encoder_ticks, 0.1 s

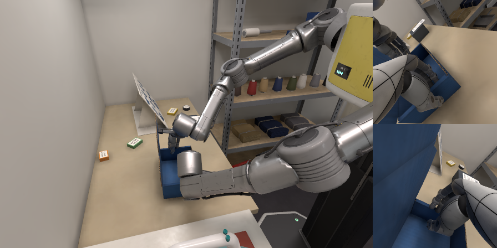R joints 59 22 -85 63 43 -91 155, 714 -192 90, 17 0 -99, 3 -100 0, 24, tips 15 30 134, 25 71 135, 6 71 135, -11 72 132. L joints 61 23 -97 45 -40 38 85, 644 10 61, 7 0 -100, 6 100 0, 27, tips 15 -29 134, 25 -72 135, 6 -72 135, -12 -73 131. Torso joints 913. Base. Camera 691 599 700, -5 -86 -51, -100 6 0
2715,2293,1079,2760,2540,1013,3813,24,15,30,134,25,71,135,6,71,135,-11,72,132,2742,2307,941,2561,1598,2480,3016,27,15,-29,134,25,-72,135,6,-72,135,-12,-73,131,913,0,0,2048

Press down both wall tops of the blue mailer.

2708,2291,1077,2751,2538,1032,3813,29,15,30,133,25,70,135,7,80,139,-12,75,132,2774,2344,931,2625,1585,2466,3070,27,15,-29,134,25,-73,136,6,-72,135,-12,-73,131,912,0,0,2048
